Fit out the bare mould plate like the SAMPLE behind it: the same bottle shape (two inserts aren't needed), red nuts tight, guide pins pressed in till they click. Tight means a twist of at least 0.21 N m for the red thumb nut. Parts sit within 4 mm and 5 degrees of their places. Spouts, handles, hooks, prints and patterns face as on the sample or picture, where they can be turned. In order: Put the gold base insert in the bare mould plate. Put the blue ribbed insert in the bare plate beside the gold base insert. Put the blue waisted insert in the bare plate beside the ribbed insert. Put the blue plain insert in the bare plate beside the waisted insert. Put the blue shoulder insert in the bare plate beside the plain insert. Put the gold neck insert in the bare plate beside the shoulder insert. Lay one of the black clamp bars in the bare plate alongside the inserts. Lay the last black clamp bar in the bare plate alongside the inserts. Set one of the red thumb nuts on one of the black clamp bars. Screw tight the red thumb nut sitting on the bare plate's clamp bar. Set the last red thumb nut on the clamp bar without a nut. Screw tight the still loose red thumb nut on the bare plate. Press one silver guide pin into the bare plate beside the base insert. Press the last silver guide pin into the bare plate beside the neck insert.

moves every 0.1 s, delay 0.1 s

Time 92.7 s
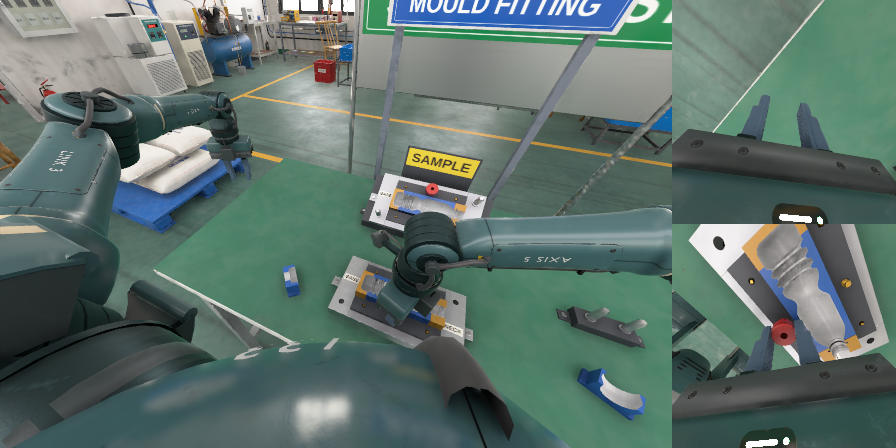C546 R530609295501600500576499565027e598535275 L423603401500600501599500511037e415534327 E524546

R500500500499556500500
R500500500499559500500
R500500500499560500500
R500500500499560500500
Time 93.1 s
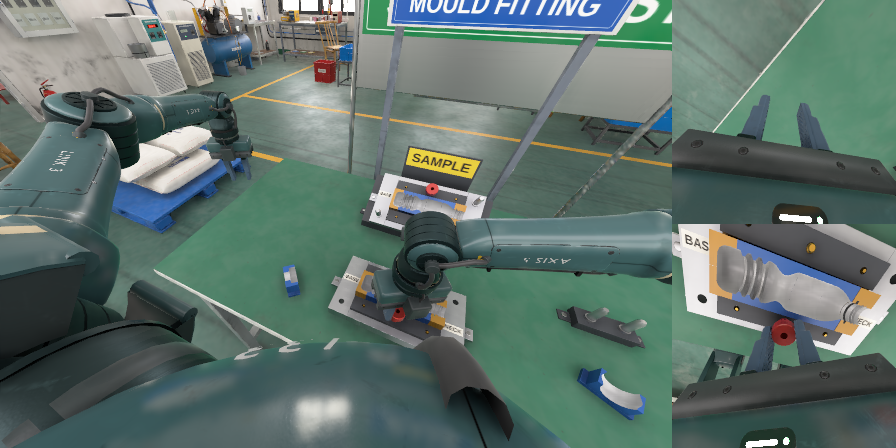C546 R530609295501600500599499489027e599537274 L423603401500600501599500511037e415534327 E524546

R500500500499559500500e501502500
R500500501499559500500
R500500501499560500500
R500500501499560501500
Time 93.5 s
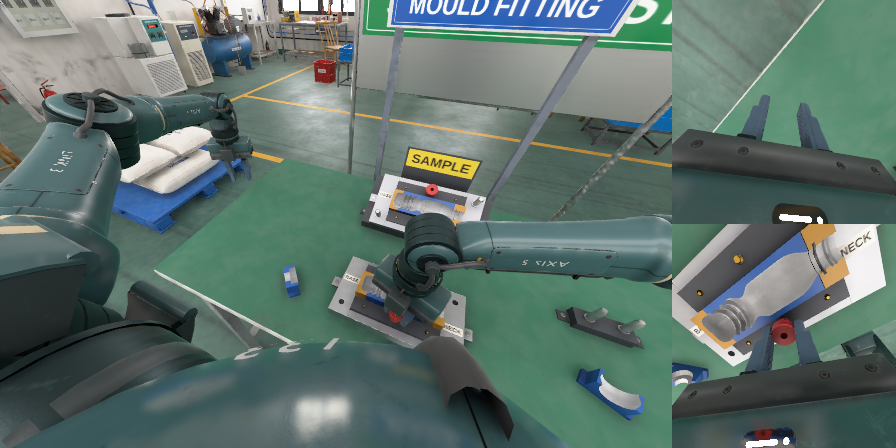C546 R530609295500600500554500416027e599539274 L423604401500600501599500511037e415534327 E524546

R500500500499560501500
R500500500499560501500e503502498
R500500500499559501500
R500500500499559501500
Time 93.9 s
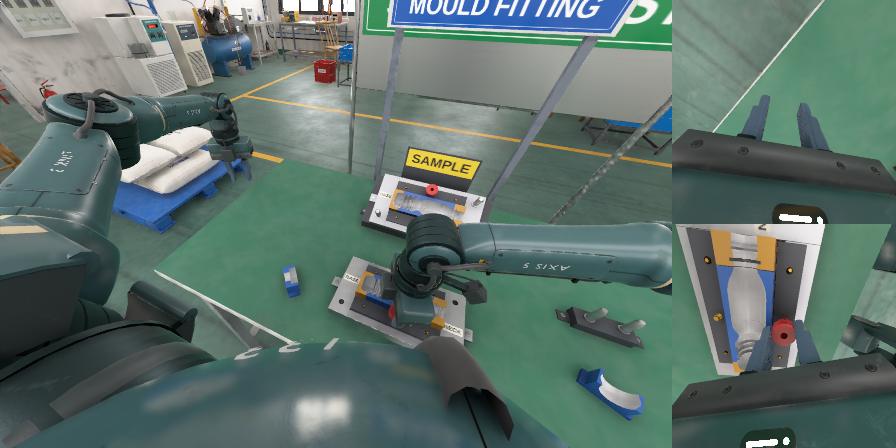C546 R530609295499600500469500405027e600540274 L423604401500600501599500511037e415534327 E524546

R500500500499560501500
R500499500499560501500
R500499500499559501500
R500499500499559501500
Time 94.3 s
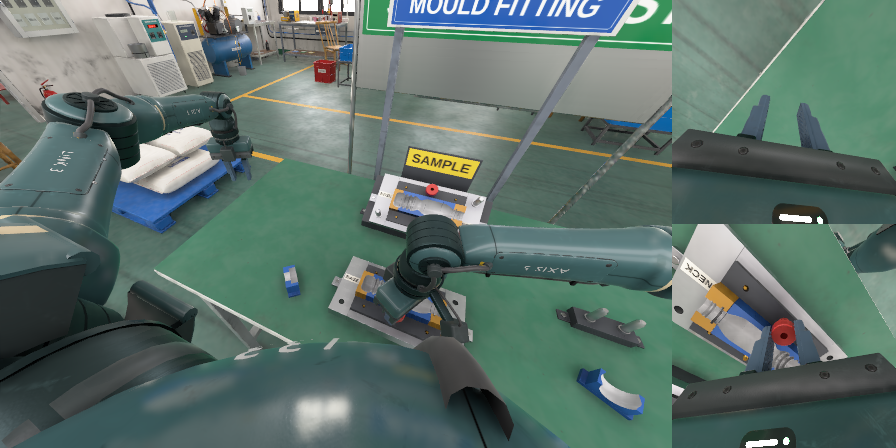C546 R530609295500600501407501464027e600543273 L423604401500600501599500511037e415534327 E524546

R500499500499560502500e502504498
R499499500499560502500
R499499500499560501500
R499499500499559501500
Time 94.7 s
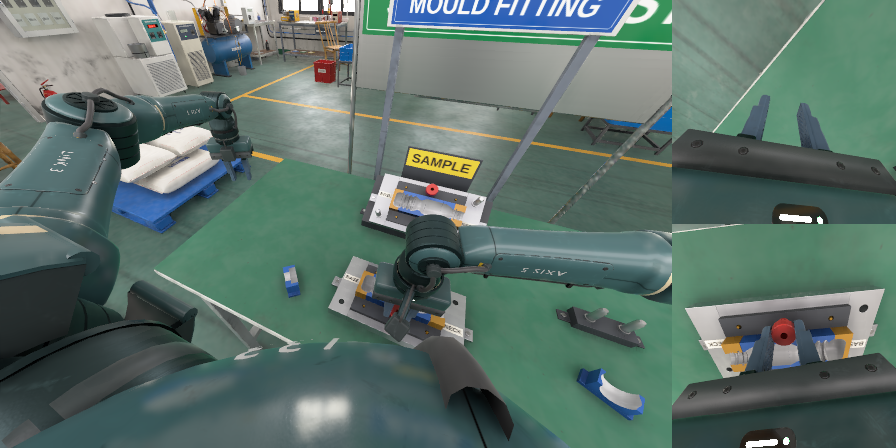C546 R530609295501600501413500549027e600546273 L423604401500600501599500511037e415534327 E524546

R499499500499559501500
R499499500499559501500
R499499500500548501500
R499499500500533501500
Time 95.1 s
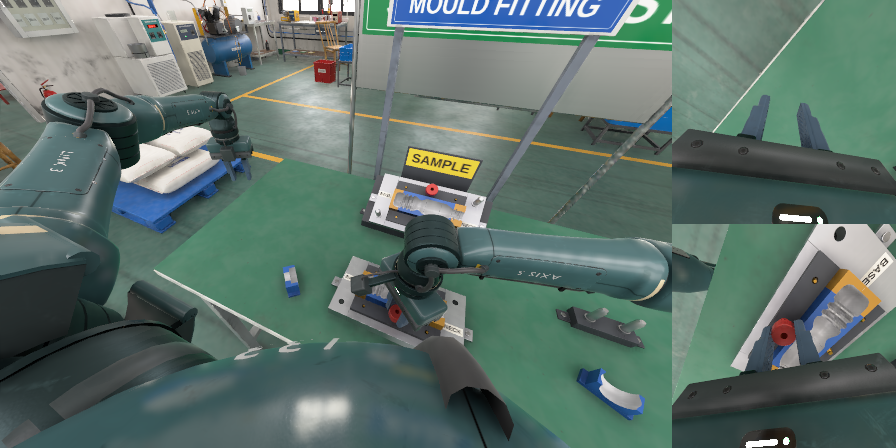C546 R530609295501600501481499598027e600549273 L423604401500600501599500511037e415534327 E524546

R499499500500517501500
R499499500500506501500
hold
hold
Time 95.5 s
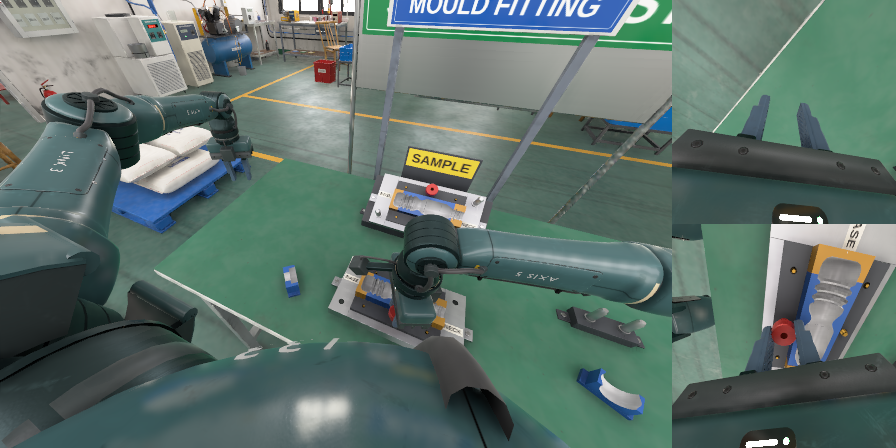C546 R530609295501600501503499600027e600550272 L423604401500600501599500511037e415534327 E524546

R499499500500500501510
R499499500500500501509
hold
hold
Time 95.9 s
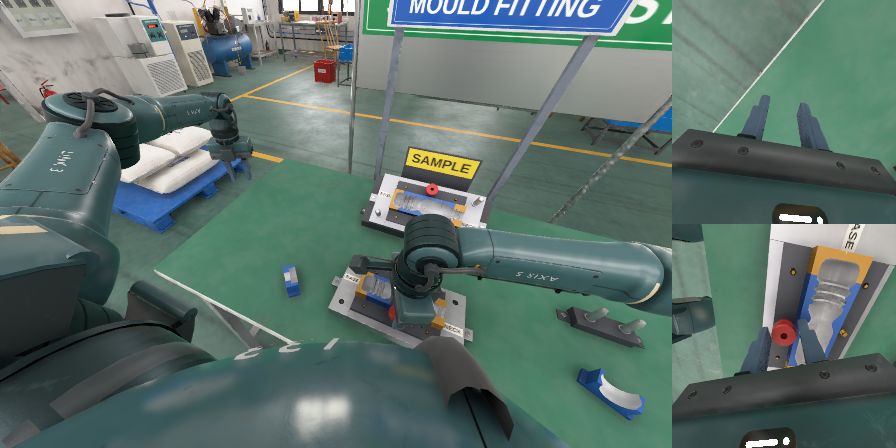C546 R530609295501600501504499600036e600550272 L423604401500600501599500511037e415534327 E524546

R500501499500491500500e499495501
R500501499500468500500
R500500500500449500500
R501500500500442500500
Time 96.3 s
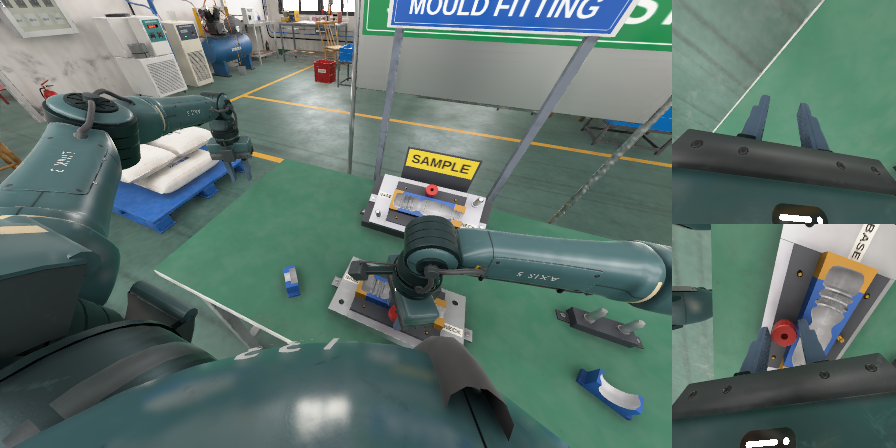C546 R530610295500600501472499596036e600548273 L423604401500600501599500511037e415534327 E524546

R500500500501441500500
R500500500501440500500
R501500500501440500500
R501500500501441500500e500489501
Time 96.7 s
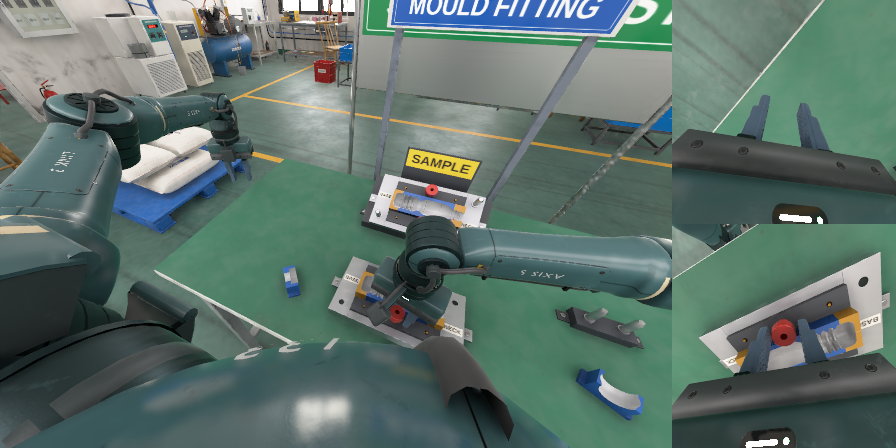C546 R530610295500600501408499540036e601546273 L423604401500600501599500511037e415534327 E524546

R500500500501441500500
R500500500501440500500
R500500501500441500500
R500500501500441500500
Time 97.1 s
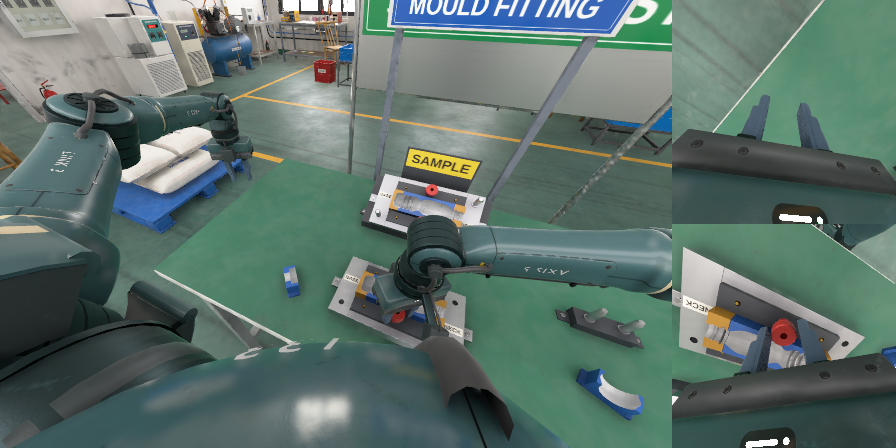C546 R530610295499600500411499454036e600542273 L423604401500600501599500511037e415534327 E524546

R500500500501440500500
R500500500501440500500
R500500500501441500500
R500500500500441500500
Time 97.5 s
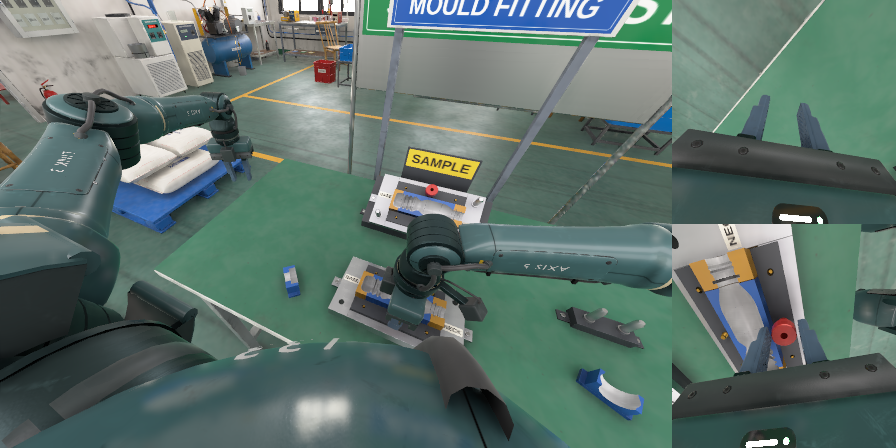C546 R530610295499600500480499402036e600541274 L423604401500600501599500511037e415534327 E524546

R500500500500441500500
R500500500501441500500e498493502
R500500500501440500500
R500500500500440500500
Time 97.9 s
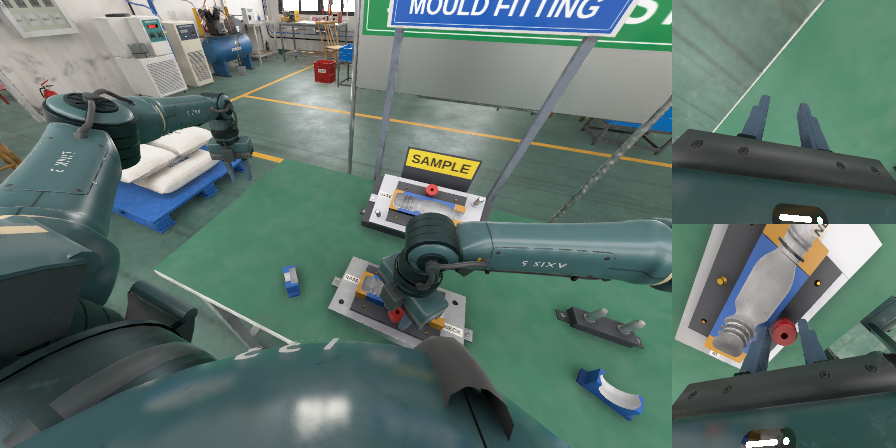C546 R530609295500600499563500422036e599538274 L423604401500600501599500511037e415534327 E524546

R500499500500441500500
R500500500500441500500
R500500500501440500500
R500500500501440500500e498495501
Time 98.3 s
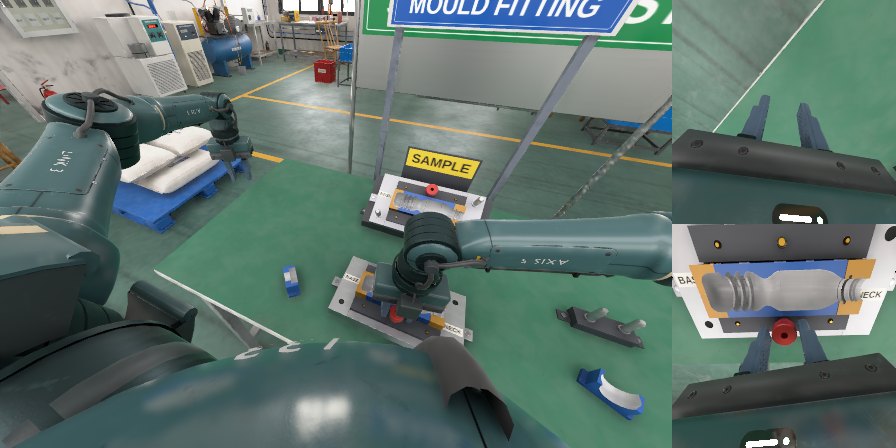C546 R530609295501600499600499499036e599537275 L423604401500600501599500511037e415534327 E524546

R500500500500446500500
R500500500500460500500
R500500500500475500486
R500500500500489500500
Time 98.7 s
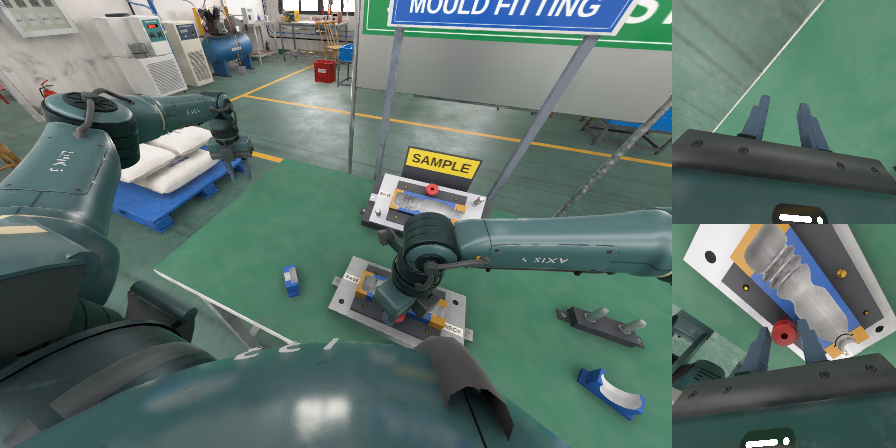C546 R530609295501600500577499564036e598535275 L423604401500600501599500511037e415534327 E524546

R500500500500497500500
hold
R500500500500509500500
R500500500500532500494
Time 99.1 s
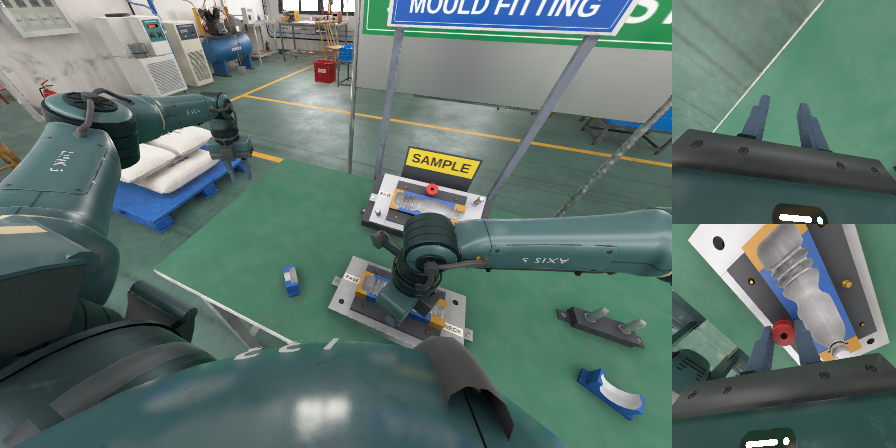C546 R530609295501600500574499567027e598536275 L423604401500600501599500511037e415534327 E524546

R500500500500551500500
R500500500500559500500e500500500
R500500500499560500500
R500500500499559500500
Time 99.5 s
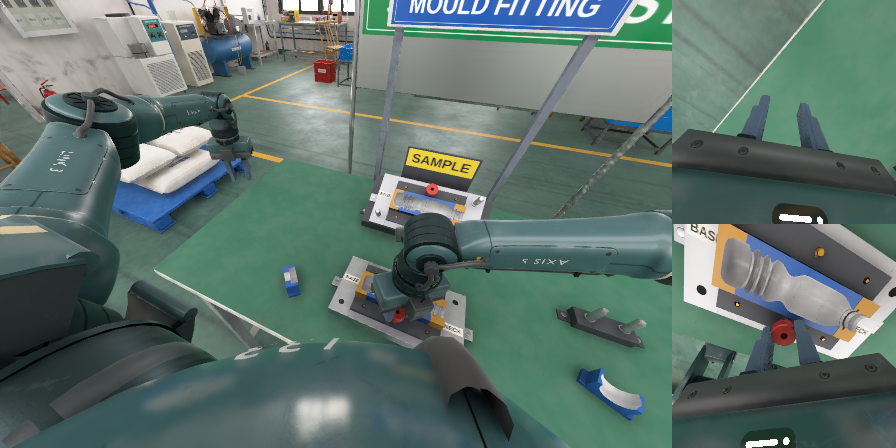C546 R530610295501600500600499500027e599537275 L423604401500600501599500511037e415534327 E524546

R500500500499559500500
R500500500499560500500
R500500500499560501500
R500500500499560501500e503503498
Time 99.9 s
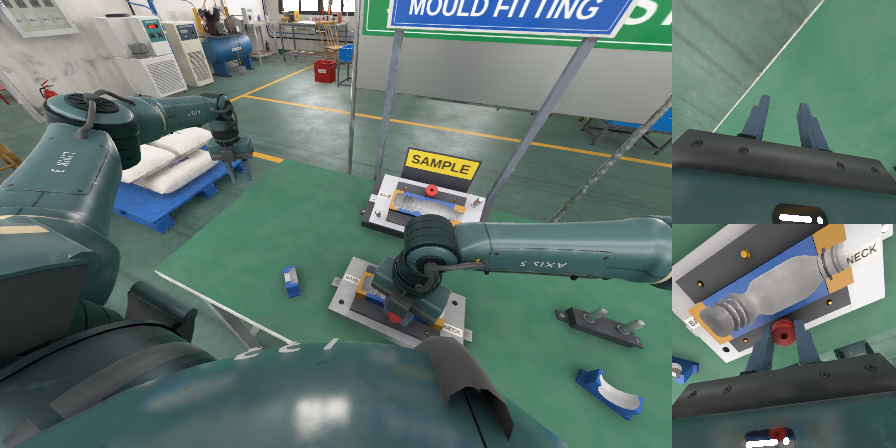C546 R530610295500600500563500422027e599540274 L423604401500600501599500511037e415534327 E524546

R500500500499559501500
R500500500499559500500
R500500500499560501500
R500500500499560501500
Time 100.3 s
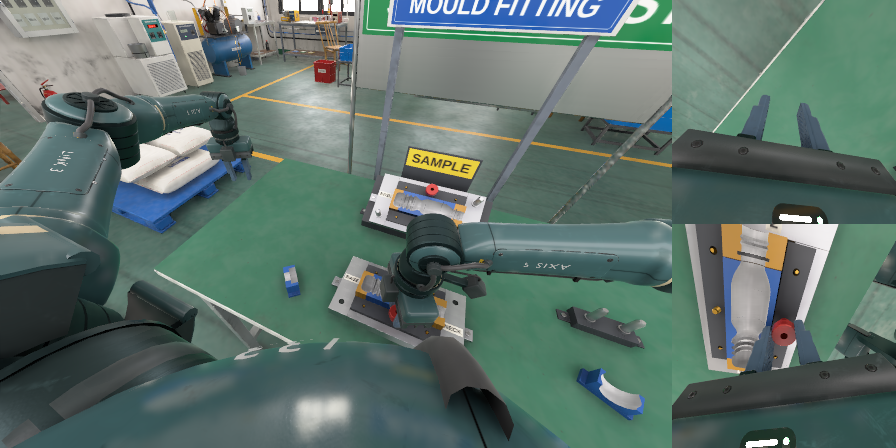C546 R530610295500600500480500402027e600541273 L423604401500600501599500511037e415534327 E524546

R500500500499559501500
R499500500498559501500e501504499
R499500500498559501500
R499500500499560501500
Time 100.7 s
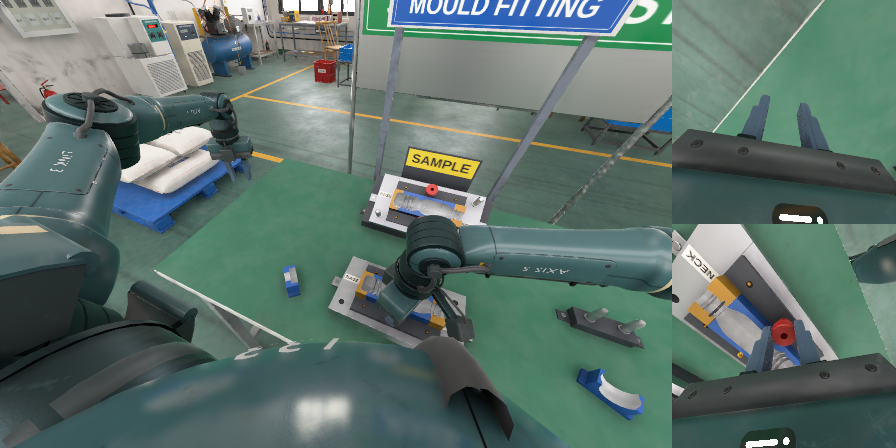C546 R530610295500600501411500454027e600543273 L423604401500600501599500511037e415534327 E524546

R499500500499560501500
R499500500499559501500
R499499500499559501500e501505499
R499499500499559501500
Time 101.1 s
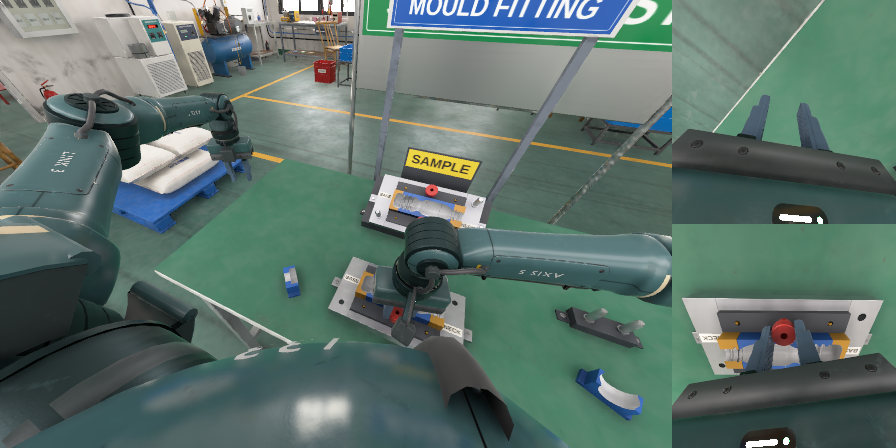C546 R530610295501600501408500539027e600546273 L423604401500600501599500511037e415534327 E524546

R499499500500560501500
R499499500500560501500
R499499500500554501500
R499499500500540501500e501503499
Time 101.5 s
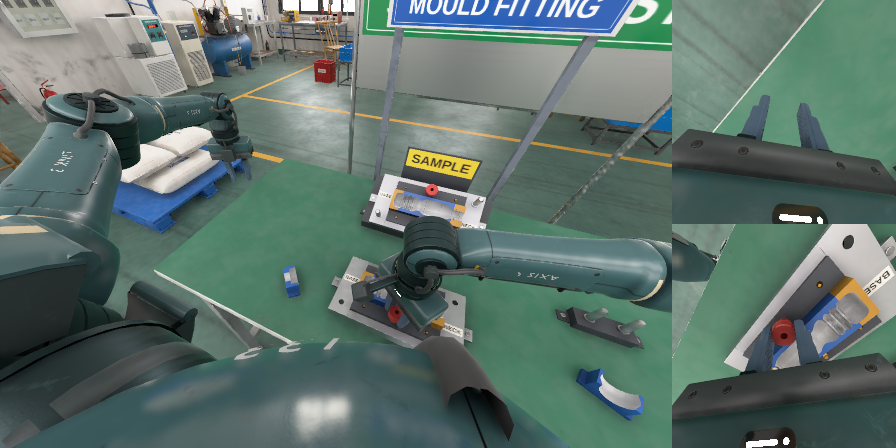C546 R530610295501600501472499596027e600549273 L423604401500600501599500511037e415534327 E524546

R499499500500525501500
R499499500500512501500
hold
hold
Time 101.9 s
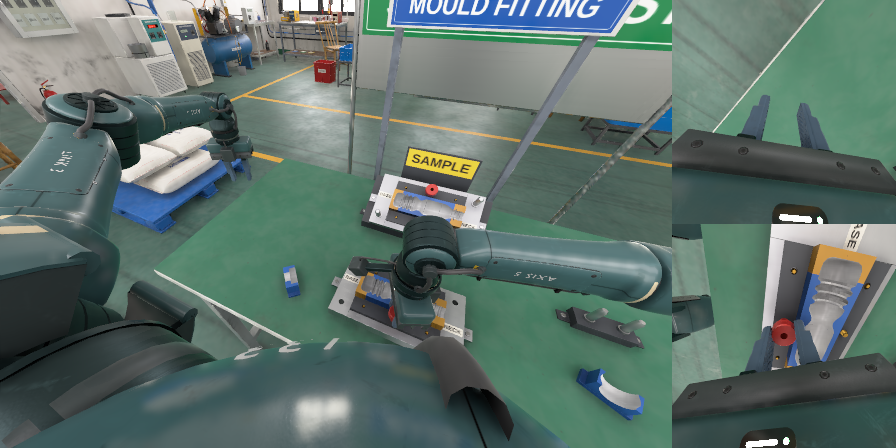C546 R530610295502600501504499600027e600550273 L423604401500600501599500511037e415534327 E524546

R499499500500499501510
R499499500500499501509
hold
hold
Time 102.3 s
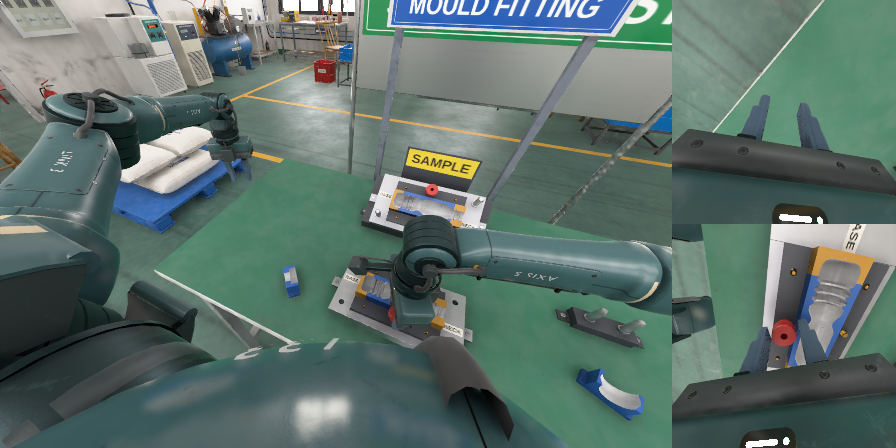C546 R530610295501600501503499600036e600549273 L423604401500600501599500511037e415534327 E524546

R500501500500499500500
R500501500500482500500
R500500499500459500500
R501500500500447500500
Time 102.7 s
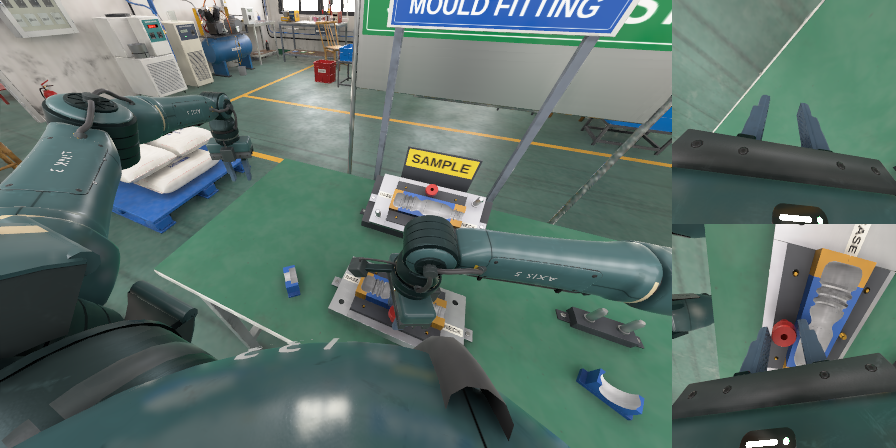C546 R530610295501600501484499599036e600549273 L423604401500600501599500511037e415534327 E524546

R501500500501444500500
R500500500501444500500
R500500500501444500500e500491501
R500500500500444500500
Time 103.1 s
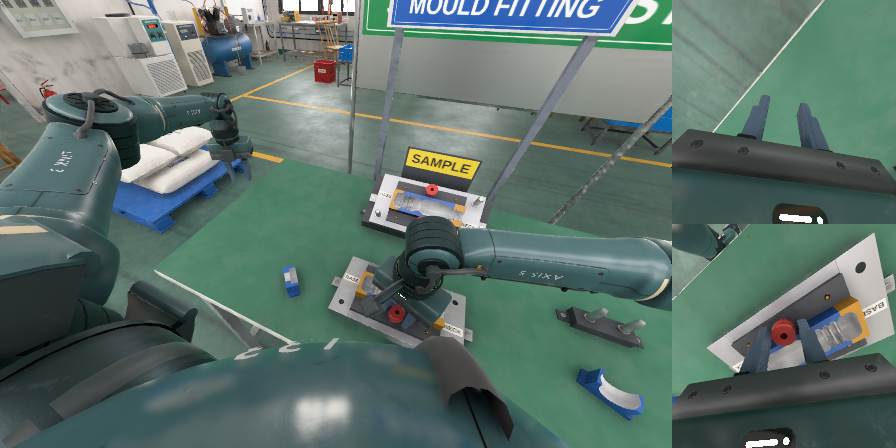C546 R530610295500600501416499555036e600546273 L423604401500600501599500511037e415534327 E524546

R500500500500444500500
R500500500501444500500
R501500500501444500500
R501500500501444500500
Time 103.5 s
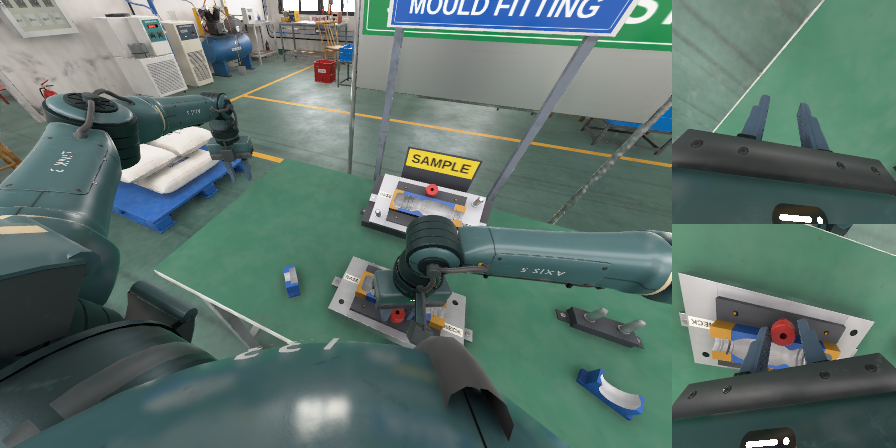C546 R530610295499600501403499475036e601543273 L423604401500600501599500511037e415534327 E524546

R500500501500444500500
R500500500500444500500e498491502
R500500500500444500500
R500500500501444500500
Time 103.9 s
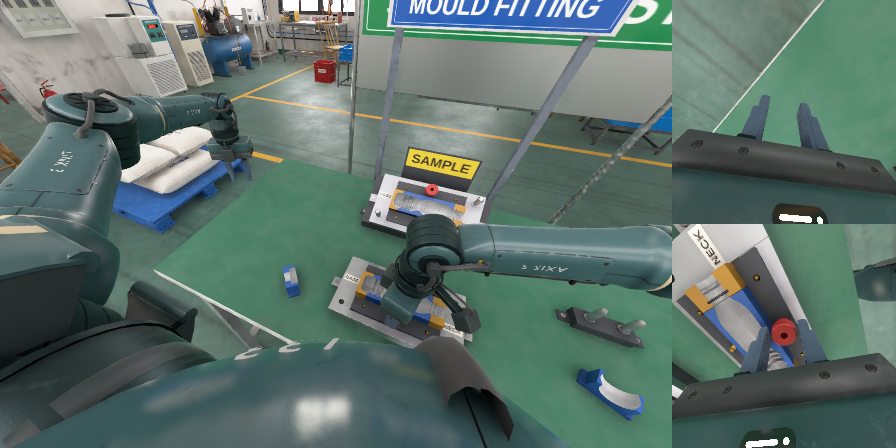C546 R530610295499600500454499411036e600540274 L423604401500600501599500511037e415534327 E524546

R500500500501445500500
R500500500500444500500
R499500500500445500500
R499500500500455500500
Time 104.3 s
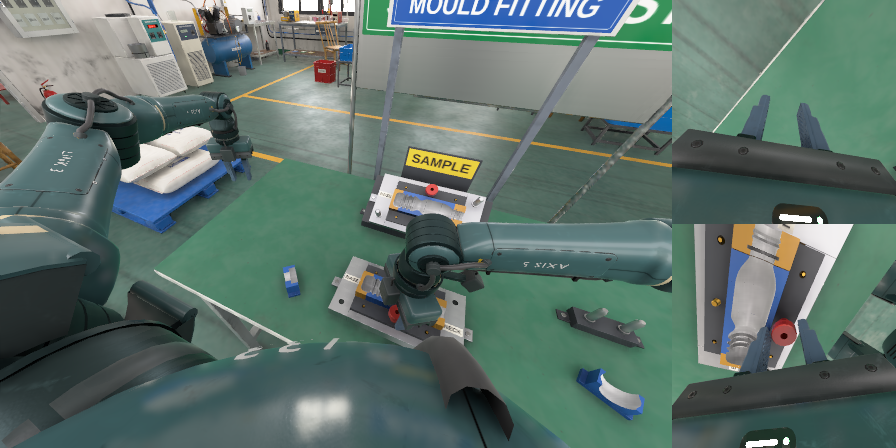C546 R530610295500600499535499406036e599539274 L423604401500600501599500511037e415534327 E524546

R500500500500469500480
R501500500500483500500
hold
hold
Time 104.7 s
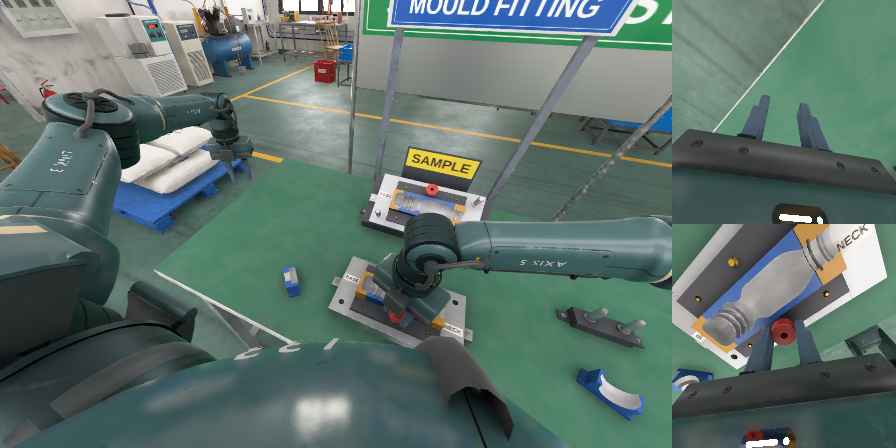C546 R530610295500600499569499427027e599539274 L423604401500600501599500511037e415534327 E524546

R500500501500502500500
R500500501500519500500
R500500501500542500500e502500499
R500500501500554500500
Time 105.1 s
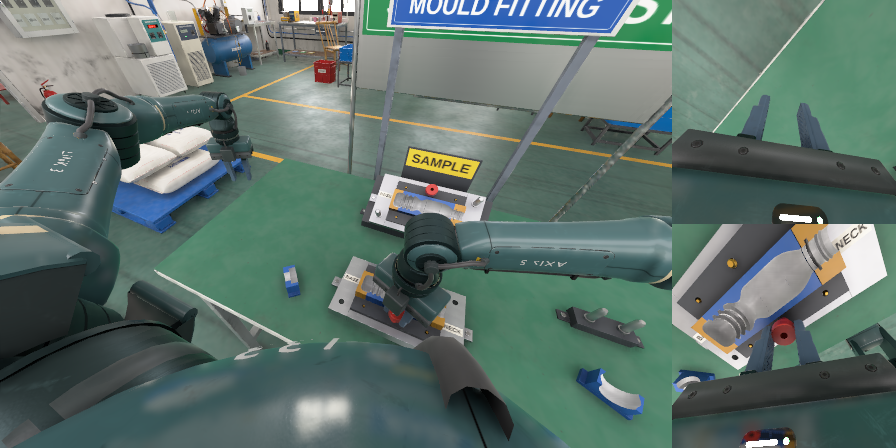C546 R530610295500600499553499415027e599539274 L423604401500600501599500511037e415534327 E524546

R500500500500557500500
R500500500499557500500
R500500500499557500500
R500500500499557500500
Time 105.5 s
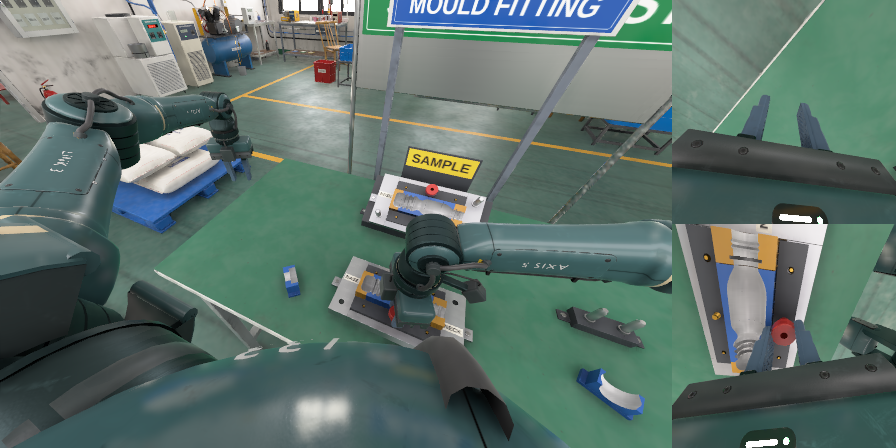C546 R530610295499600500472500404027e600541274 L423604401500600501599500511037e415534327 E524546

R500500500499557501500
R500500500499557501500e503503498
R500500499499557501500
R500500499499557501500
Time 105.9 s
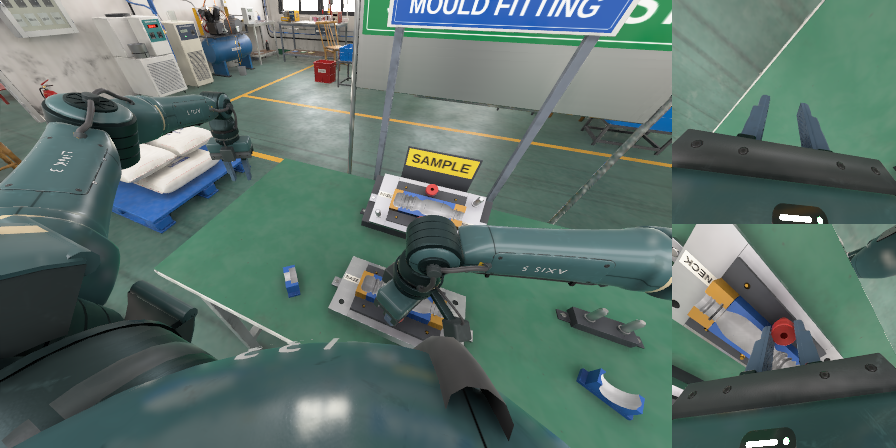C546 R530610295500600501409500458027e600543273 L423604401500600501599500511037e415534327 E524546

R500500499499556501500
R499499499499545501500 L500500500
R499499499499531502500
R499499499499523502500 L500500500
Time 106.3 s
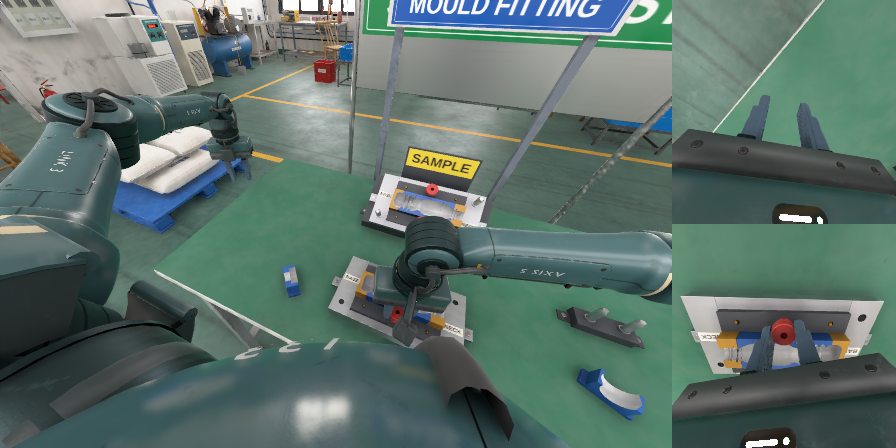C546 R530610295501600502404500528027e600545273 L423604401500600501599500511037e415534327 E524546

R499499499499521501500
R499499499500520501500
R499499499500520501500
R499499499500521501500e501501499
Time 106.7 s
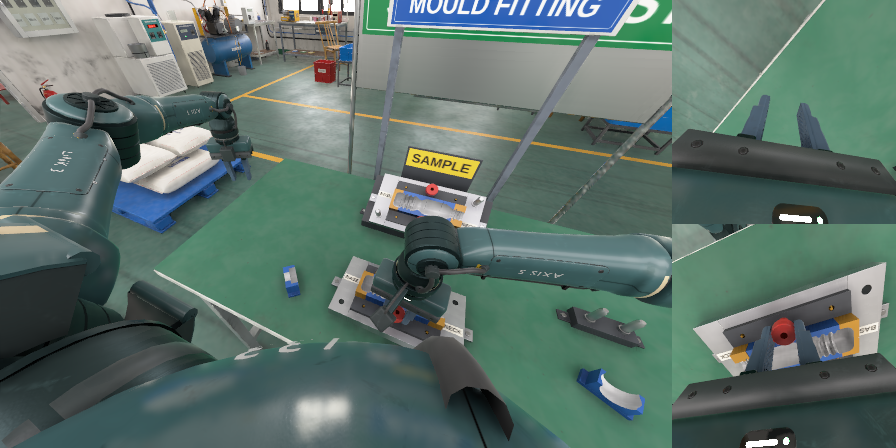C546 R530610295501600501417500556027e600546273 L423604401500600501599500511037e415534327 E524546

R499499499500522501500
R499499499500518501500
R500500500500494500500
hold
